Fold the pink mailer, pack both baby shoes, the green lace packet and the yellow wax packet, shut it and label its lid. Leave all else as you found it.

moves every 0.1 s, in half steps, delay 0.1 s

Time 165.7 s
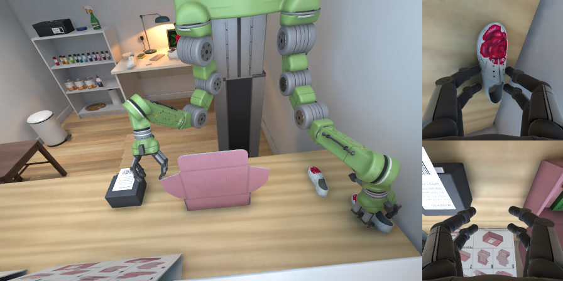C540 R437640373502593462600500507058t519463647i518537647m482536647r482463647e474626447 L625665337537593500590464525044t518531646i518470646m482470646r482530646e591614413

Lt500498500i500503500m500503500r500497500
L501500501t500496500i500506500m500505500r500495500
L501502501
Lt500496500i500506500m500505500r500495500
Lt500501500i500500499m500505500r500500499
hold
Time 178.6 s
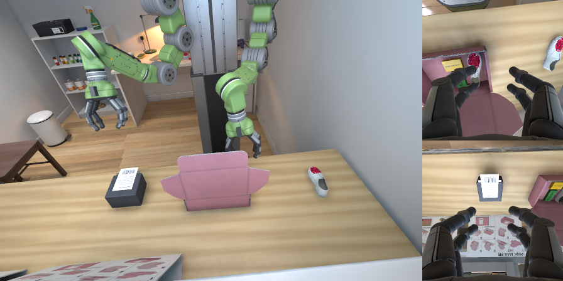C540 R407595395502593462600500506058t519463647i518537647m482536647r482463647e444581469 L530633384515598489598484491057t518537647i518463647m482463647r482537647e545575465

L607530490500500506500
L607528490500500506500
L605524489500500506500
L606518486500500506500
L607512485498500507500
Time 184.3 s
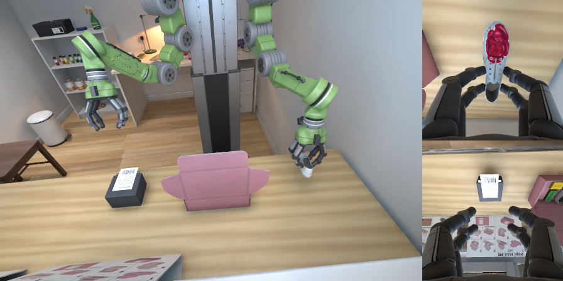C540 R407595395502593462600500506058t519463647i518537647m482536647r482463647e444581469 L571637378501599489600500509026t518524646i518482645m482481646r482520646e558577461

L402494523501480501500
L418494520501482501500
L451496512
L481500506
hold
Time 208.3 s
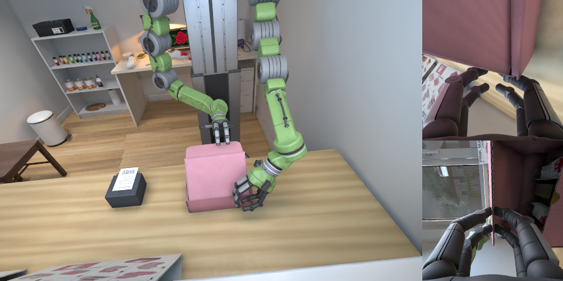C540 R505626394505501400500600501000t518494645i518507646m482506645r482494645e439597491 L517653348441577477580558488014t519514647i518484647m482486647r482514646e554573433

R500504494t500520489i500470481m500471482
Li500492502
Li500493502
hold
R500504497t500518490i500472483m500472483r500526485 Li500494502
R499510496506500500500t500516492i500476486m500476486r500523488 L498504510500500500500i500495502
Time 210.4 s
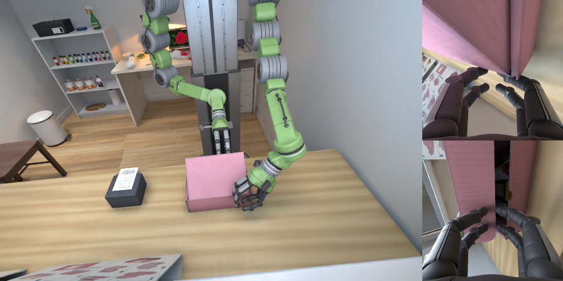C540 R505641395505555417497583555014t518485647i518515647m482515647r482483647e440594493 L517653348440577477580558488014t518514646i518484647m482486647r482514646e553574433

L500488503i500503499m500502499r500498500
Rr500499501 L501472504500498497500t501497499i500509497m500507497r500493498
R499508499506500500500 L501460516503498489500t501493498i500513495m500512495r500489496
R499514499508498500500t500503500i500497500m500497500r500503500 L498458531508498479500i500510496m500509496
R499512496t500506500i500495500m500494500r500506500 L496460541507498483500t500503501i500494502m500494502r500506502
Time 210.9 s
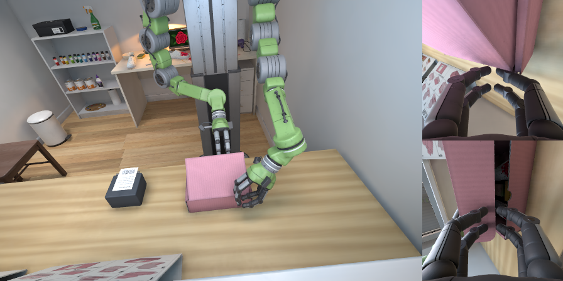C540 R505642395505557418496582557014t518485647i518515647m482515647r482484647e441594493 L517648349445580478583554490000t518511645i518494644m482494644r482507644e552574438

R499508493i500495500r500506500 L493466546503498492500t500505502m500492503
R500504492t500505500i500495500m500494500r500505500 L492466548502500496500t500505502
R501502489t500505500i500495500m500494500r500505500 L492468548
R501500489i500495500r500504501 L492472545t500502501
R502502490t500501500i500497499m500496499r500502500 L492478539501500499500
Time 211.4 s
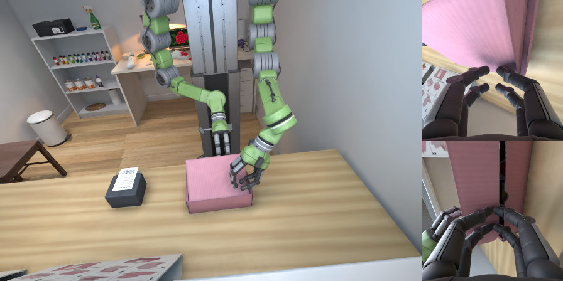C540 R504643393506559419496581559000t518495646i518509647m482507647r482493646e442594492 L516639361451585479587548492011t518514646i518487646m482486646r482514646e551575452

R502502493t500506498i500489496m500489495r500508497 L494488527503500497500
R502504496t500510495i500483492m500482491r500514493 L496498517504502496500
R501508499t500511495i500481491m500480490r500516492 L497510508506502492500t501501500
R501512501i500482491 L497516508508500485500
R501512504t500510495 L495518510507498483500
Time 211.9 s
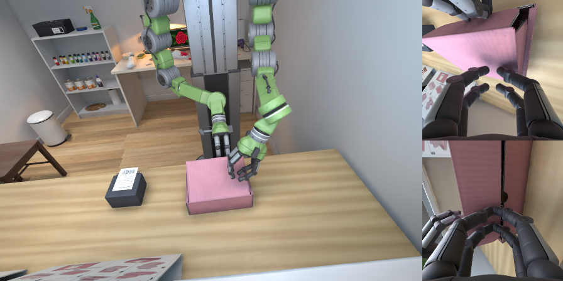C540 R505645392505559419496581559000t518497646i518507647m482506647r482495646e443595492 L515637366456588482590544493011t518513646i518486646m482486646r482514646e549575453

R500508506 L495518510506498486500t502502501
R500508508 L497520511506500489500t502503502
R500506508 L497522511505500490500
R500504506 Lt502507503
L497518511503500497500t502509504
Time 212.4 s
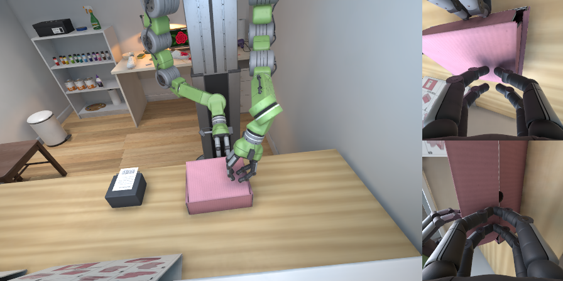C540 R505647394506559419496581559000t518496646i518507647m482506647r482495646e442595492 L515639366466593484594534495006t518509644i518486646m482486646r482514646e547574452

Lt502510504
Lt502511505
Lt502512505
R499500496 Lt502513505
R500498492 Lt502514505
R501498489 Lt502514505
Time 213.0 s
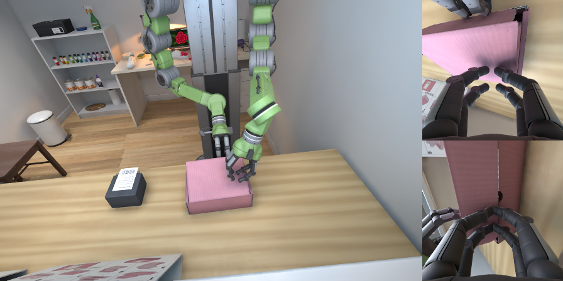C540 R505647394506559419496581559000t518497646i518507647m482506647r482496646e443595492 L515639366466593485594533495008t518510645i518486646m482486646r482514646e547573451

R501498486 Lt502515505
R501500486
R501500486 Lt502516505
Lt503516506
R501498489 Lt503517506
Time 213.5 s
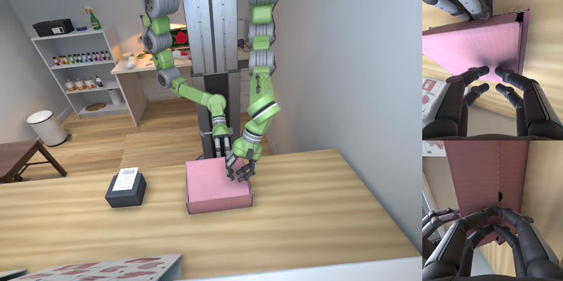C540 R505647392506559419496581559000t518497645i518507647m482506647r482496645e444595491 L514638366466593485594533495010t518512646i518486646m482486646r482514646e547574452

hold
Lt501509502
Rm500480490 Lt501507501
Lt500506501
L501508504501498501500t500505501
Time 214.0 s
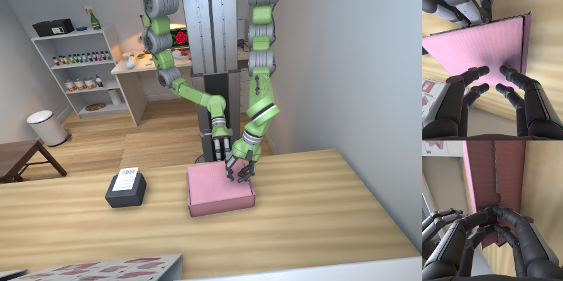C540 R504647391506559420495581559000t518497646i518507647m482507648r482497645e444595491 L514640367466593485594533496017t519519649i518486646m482486646r482514646e547574452

L506510497501492499500t500503501
R503492500t500507496i500486493m500484492r500508495 L509512492502486496500
R501486513t500501499i500495497m500493496r500501499 L507516493503488492500t500502500
R500482524t500501499i500495498m500494497r500501499 L501520499506494489500
R500480530r500502499 L499522501506498486500t500502500
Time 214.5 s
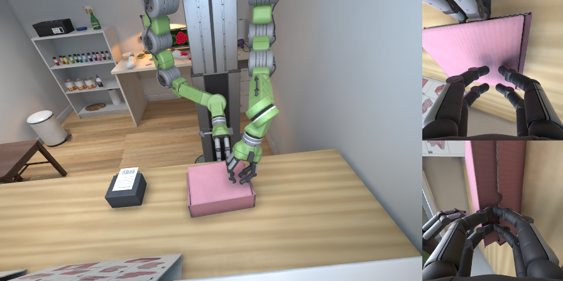C540 R505646393506559419496581559000t518495646i518507647m482506647r482495646e442595492 L516642366471595485596529503014t519516647i518486646m482486646r482514646e546573450

R494478524500504497500t500502499i500496498 L497524503506498486500
R475478496507520481500t500497500i500500499m500500499r500498500 L497522503506498486500t499502501
R455480462515538463500t500489501i500508500m500509500r500490501 L497520503505498488500
R441480440521550449500t500485500i500514500m500515500r500485501 L499518501503500492500
R436478431523556445500 L499518501t499502501
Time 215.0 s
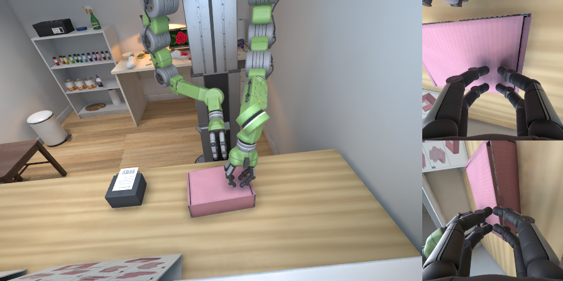C540 R498641391503564423521575563007t518488647i518511646m482510647r482489646e444594494 L515647366483598491598518506013t519515647i518486646m482486646r482514646e543572445

R431478433523558445500 L500516500t500501501
R430478437521558446500t500498500i500503500m500503500r500497500 L501514501
R424480442519558446500
R418482447517558444500 L499510501
R407486460516558446500t500501500r500501500 L499486501500502503500
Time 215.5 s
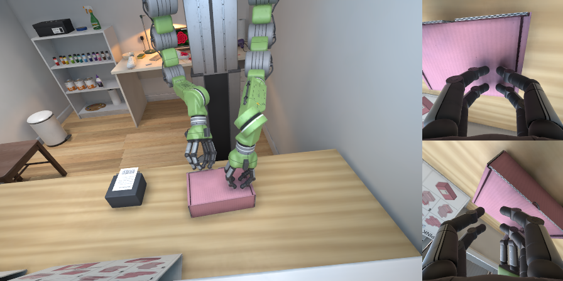C540 R480636375502576436580538547026t518479646i518521647m482521647r482479647e453593487 L516648366484598492598517506011t519513646i518486646m482486646r482514646e543572445

R400488472513560448500i500499500m500499500 L503460500501506507500
R394490490510558454500 L522448494505516517500t500500501
R392492506507556456500 L537454494510528529500t500498499
R392496514505554461500 L546468494511534536500
R394498517503554465500 L541480492511532533500
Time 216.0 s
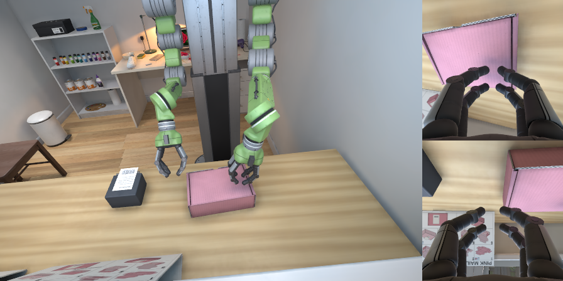C540 R453634371506581441600493501024t518480646i518520646m482520647r482480647e454592484 L520639365469595500595531493012t518515647i518486646m482486646r482514646e549568440

R394500520502552466500 L526490493507520520500
R394502523502552463500 L510494496
R395504533499554460500
R398506545495556456500
R409512563490558450500
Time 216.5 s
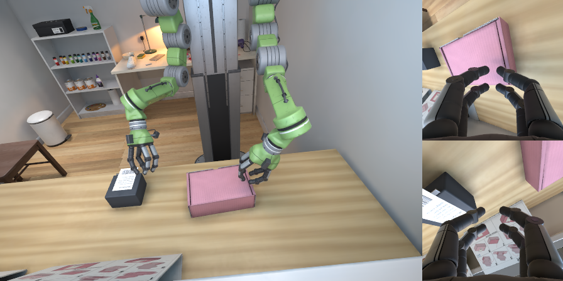C540 R426634376506579440581461457024t518480646i518520646m482520647r482480647e456591485 L524638364458590508589543484012t518514647i518486646m482486646r482514646e552565435

R421518574486558448500
R436524584482558447500
R448528589477556448500
R457538587474552450500
R465546575473544457500
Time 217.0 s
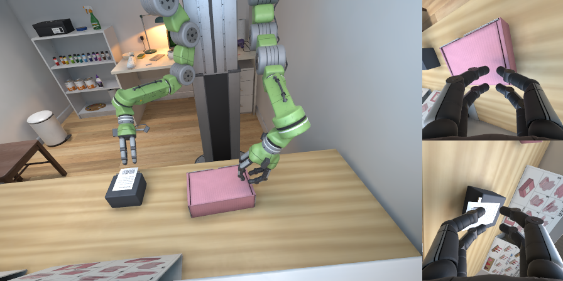C540 R408639396507565425526426438024t518480646i518520646m482520647r482480647e466591490 L524637364458591508589542484012t518514647i518486646m482486646r482514646e552565435

R478552547473528473500
R489550521479512489500
R497532505489502499500
hold
R501500501
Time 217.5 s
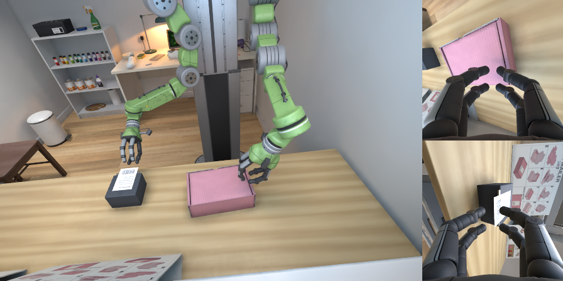C540 R404650404504550413502413450024t518480646i518520646m482520647r482480647e468593488 L524637364458591508589542484012t518514647i518486646m482486646r482514646e552565435

R501498501500500500500
hold
hold
hold
R500506482t500501500i500498499m500497499r500503499
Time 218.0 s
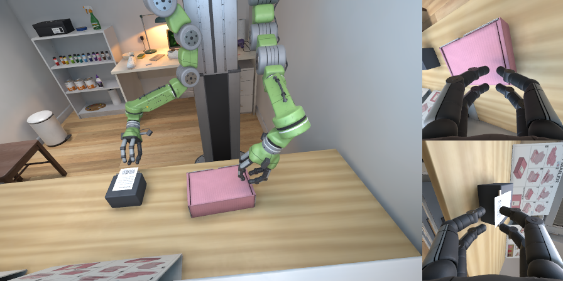C540 R404650404504550413502413450024t518480646i518520646m482520647r482480647e468593488 L524637364458591508589542484012t518514647i518486646m482486646r482514646e552565435

R499510463t500505499i500492498m500491498r500508498
R499508460500502500500t500501500i500498499m500497499r500502499
R500502470i500501501m500502501r500499501
R501500483t500498501m500504501
hold
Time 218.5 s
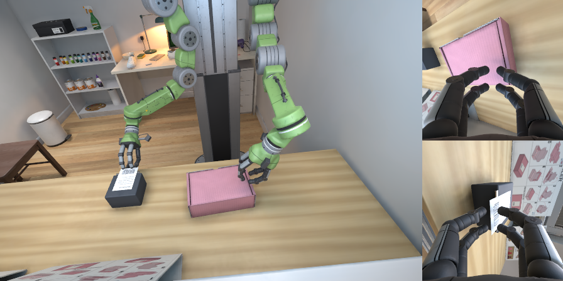C540 R404651395503550414502413450021t518481646i518518646m482518647r482482646e464594488 L524638364458591508589542484012t518514647i518486646m482486646r482514646e552565435

Rr500499500
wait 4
R500498503
hold
hold
hold
Rt500505500i500495500m500495500r500505500
hold
Rt500505500i500495500m500495500r500505500
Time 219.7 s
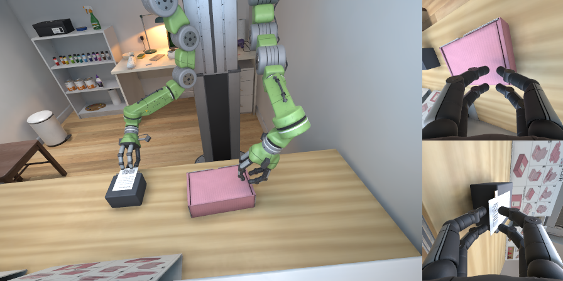C540 R404651395503550413502413450015t518484647i518516647m482516647r482484647e464594488 L524637364458591508589542484012t518514647i518486646m482486646r482514646e552565435

Rt500505500i500495500m500495500r500505500
Rt500505500i500495500m500495500r500505500
Rt500505500i500495500m500495500r500505500
Rt500505500i500495500m500495500r500505500
Rt500505500i500495500m500495500r500505500
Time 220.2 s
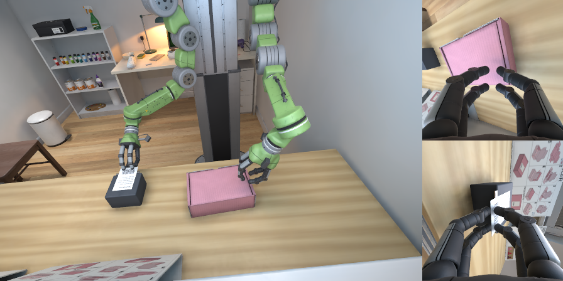C540 R404651395503550413502413450001t518492647i518509647m482509647r482491647e464594488 L524637364458591508589542484012t518514647i518486646m482486646r482514646e552565435

R500484503t500503500i500497500m500497500r500503500
R500462506503500500500t500509495i500486493m500487493r500513494
R503436500506500500500t500517489i500474484m500474484r500524485
R508416488508500500500t500522485i500467477m500467477r500532478
R516418461511498501500t500521487i500469479m500468479r500531479
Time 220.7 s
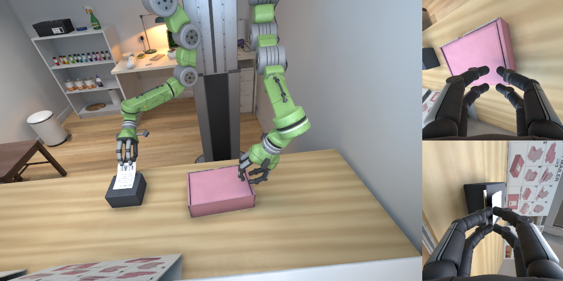C540 R404640395503553415502415447000t518495645i518505646m482506646r482495645e466592490 L524638364458591508589542484012t518514647i518486646m482486646r482514646e552565435

R526438431513498499500r500530480
R536460411513498499500m500470480
R541474402513500499500
R549480405511500501500
R560482414511498501500
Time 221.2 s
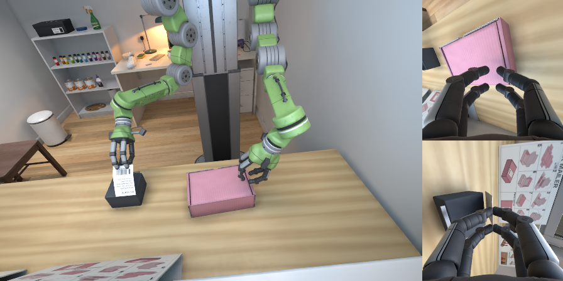C540 R413630373503563422503422437000t518495645i518505646m482505645r482495645e456591485 L524638364458591508589542484012t518514647i518486646m482486646r482514646e552565435

R575484428508496500500
R587488441506496500500
R596492454
R602494467501498499500
R605496476500496500500
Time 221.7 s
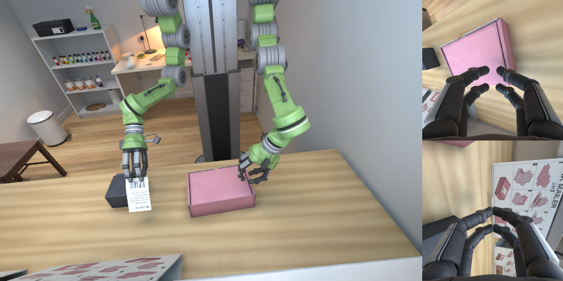C540 R436628358505567426504426433000t518495645i518505646m482505645r482495645e453589479 L524637364458591508589542484012t518514647i518486646m482486646r482514646e552565435

R607500482
R608500486499496499500
R608500492496496498500
R607500506493494498500
R604502523487494498500
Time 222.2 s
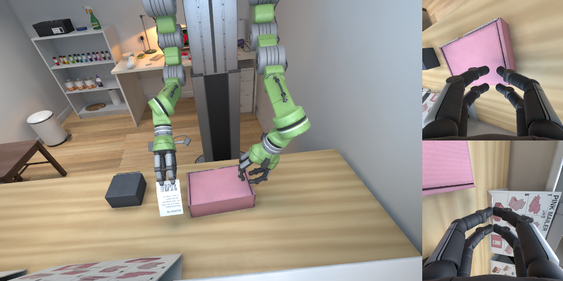C540 R463628355507565424506424435000t518495645i518505646m482505645r482495645e454589480 L524638364458591508589542484012t518514647i518486646m482486646r482514646e552565435

R598504541482496498500
R590504559478496496500
R581506572475496496500
R570506575473496497500
R559506565476496497500
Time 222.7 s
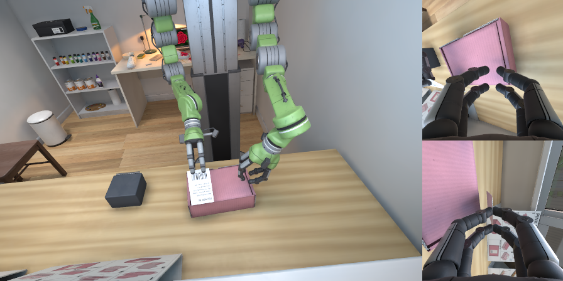C540 R486629369510550414506413451000t518495645i518505646m482505645r482495645e449591494 L524637364458591508589542484012t518514647i518486646m482486646r482514646e552565435

R545504553480498496500
R529504536487498498500
R515500516
R504498504497500500500
hold
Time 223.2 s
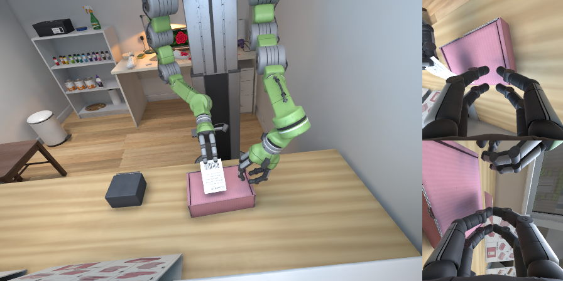C540 R493629377512541409506409460000t518495645i518505646m482505645r482495645e444592498 L524638364458591508589542484012t518514647i518486646m482486646r482514646e552565435

hold
hold
R500520503501500499500 L468502497500502503500
R500542506506500500500 L434506492500504506500
R498552507513500502500 L409510488501504507500
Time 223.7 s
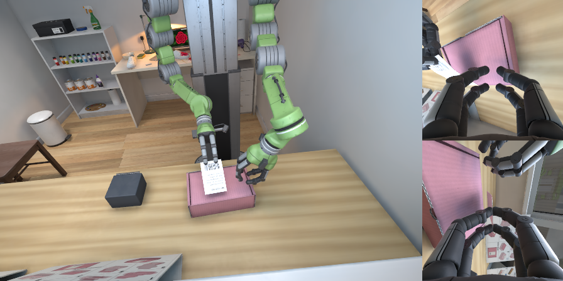C540 R493633377512542410506409458000t518495645i518505646m482505645r482495645e445592498 L518638363457590509588544483012t518514647i518486646m482486646r482514646e549565433

R497548505524500503500 L404512486501504507500
R498544507534502505500 L407518486501504507500
R500536508539500505500 L423524489500502506500
R502520509528500504500 L454534493
Rt500515491i500476485m500476486r500523486 L483540499499500501500
